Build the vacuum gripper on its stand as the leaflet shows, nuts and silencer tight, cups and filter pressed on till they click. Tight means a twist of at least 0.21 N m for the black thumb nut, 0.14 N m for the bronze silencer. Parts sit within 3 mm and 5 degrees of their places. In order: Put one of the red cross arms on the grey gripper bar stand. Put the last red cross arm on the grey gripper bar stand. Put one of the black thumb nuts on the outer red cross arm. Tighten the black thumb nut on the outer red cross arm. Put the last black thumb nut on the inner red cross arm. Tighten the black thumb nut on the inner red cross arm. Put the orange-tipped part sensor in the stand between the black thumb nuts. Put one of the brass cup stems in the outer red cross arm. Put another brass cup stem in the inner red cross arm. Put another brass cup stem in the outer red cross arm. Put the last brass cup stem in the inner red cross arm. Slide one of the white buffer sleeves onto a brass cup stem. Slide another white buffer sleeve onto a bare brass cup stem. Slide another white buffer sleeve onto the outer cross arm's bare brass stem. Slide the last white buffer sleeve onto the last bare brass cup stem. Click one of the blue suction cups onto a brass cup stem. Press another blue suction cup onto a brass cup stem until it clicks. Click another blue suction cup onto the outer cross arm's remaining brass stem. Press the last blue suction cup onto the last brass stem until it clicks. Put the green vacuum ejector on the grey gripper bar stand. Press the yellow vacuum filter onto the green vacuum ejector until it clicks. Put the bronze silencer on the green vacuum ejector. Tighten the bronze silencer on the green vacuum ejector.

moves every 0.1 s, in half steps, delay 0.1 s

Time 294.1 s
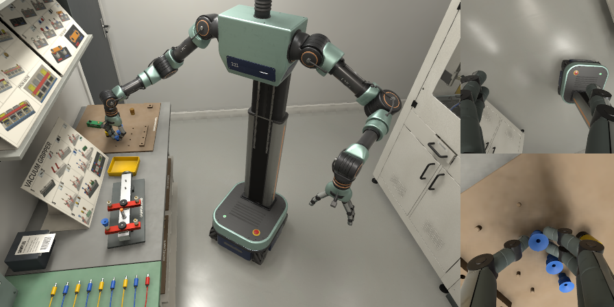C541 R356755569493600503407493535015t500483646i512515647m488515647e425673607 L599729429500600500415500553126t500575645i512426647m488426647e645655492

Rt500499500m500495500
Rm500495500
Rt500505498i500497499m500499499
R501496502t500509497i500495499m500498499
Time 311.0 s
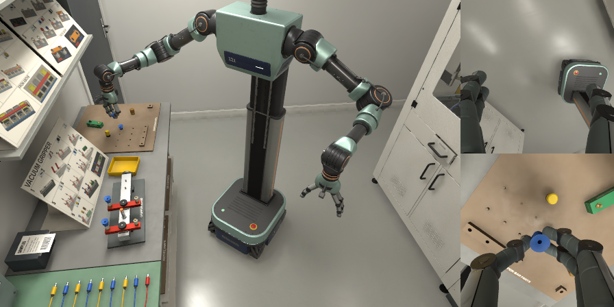C541 R356724578494600505423492563012t500485646i512515647m488515646e418663629 L592729439500600500417500555126t500575645i512426647m488426647e640655500

R514488464499506498500
R505496488
hold
R501500504500500500500
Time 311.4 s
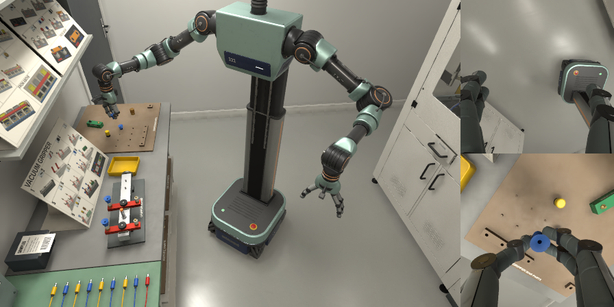C541 R357723573495600504425493566012t500485646i512515647m488515646e418665626 L592729438500600500417500555126t500575645i512426647m488426647e640655500

hold
hold
hold
R501498502 B502502507
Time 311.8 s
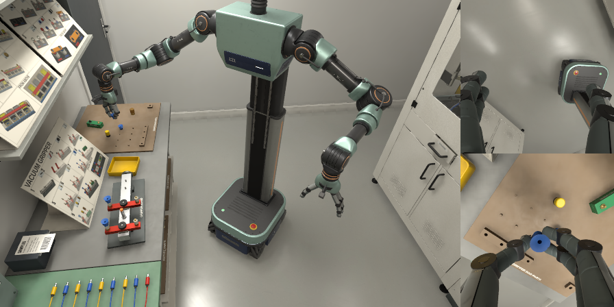C541 R357723573495600504425493566012t500485646i512515647m488515646e418665626 L592729439500600500417500555126t500575645i512426647m488426647e640655500

B506506518
B510512532
B513516543
B516520555
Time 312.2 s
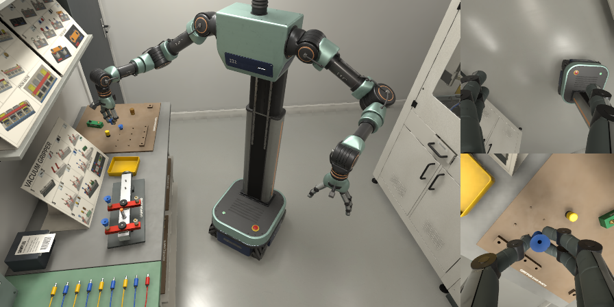C541 R361723548495600504418493557012t500485646i512515647m488515646e417665610 L609729439500600500411500546126t500575645i512426647m488426647e648655504

B519524565
B521526571
B522528575
B522528576
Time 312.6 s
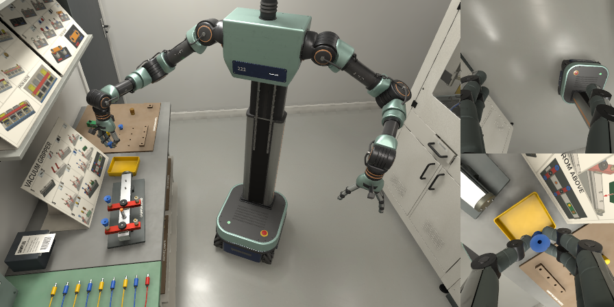C541 R376723504494600503409493541012t500485646i512515647m488515646e419665572 L639729442500600500404500529126t500575645i512426647m488426647e668655515

B522528577
B521526572
B519524566
B517522561
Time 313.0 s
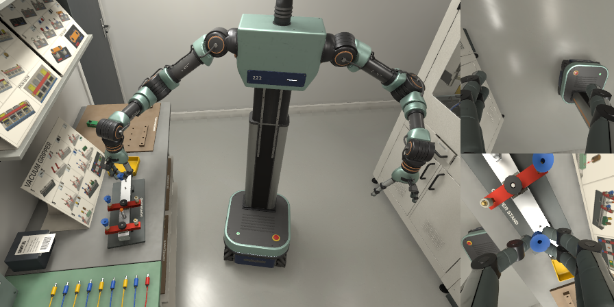C541 R403723456493600501402493521012t500485646i512515647m488515646e431665532 L674729453500600500400500508126t500575645i512426647m488426647e686654531

B514518550
B512514540
B508509527
B504504512
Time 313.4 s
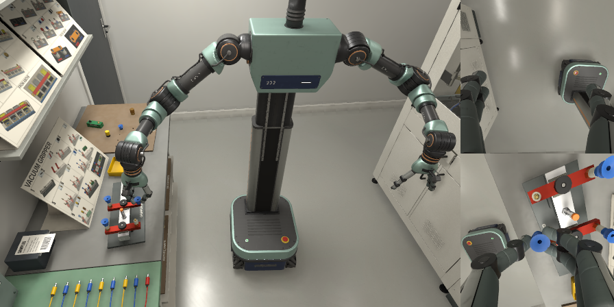C541 R423722433493600501401493509012t500485646i512515647m488515646e441665512 L692730463499600500400500495126t500575645i512426647m488426647e694654541

hold
hold
hold
hold
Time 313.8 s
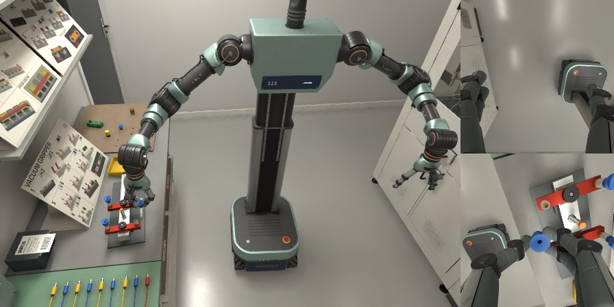C541 R423723433493600500401493508012t500485646i512515647m488515646e441665511 L692729464500600500400500495126t500575645i512426647m488426647e694654542

hold
hold
hold
hold
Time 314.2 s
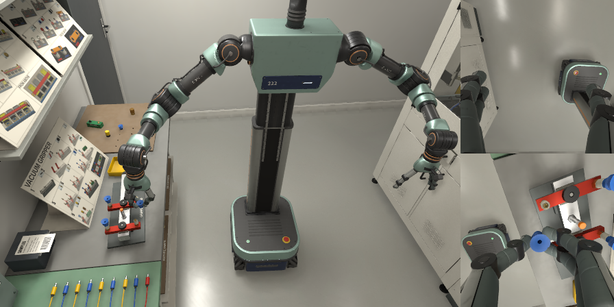C541 R423723432493600500401493508012t500485646i512515647m488515646e441665511 L693729463500600500400500495126t500575645i512426647m488426647e694655541

hold
R486504480500500503500
R476512460501500507500
R479526454501500507500
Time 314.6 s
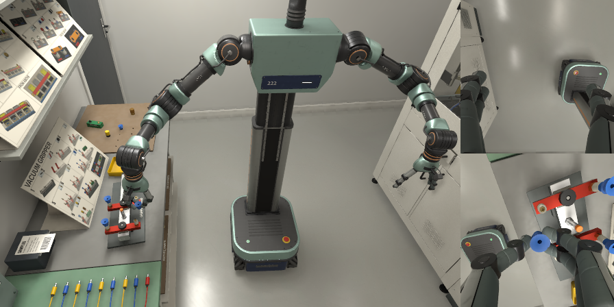C541 R420724428491600501401491508012t500485646i512515647m488515646e445667505 L692729464500600500400500495126t500575645i512426647m488426647e694655541

R484536466501500507500
R491524484
hold
R498498504
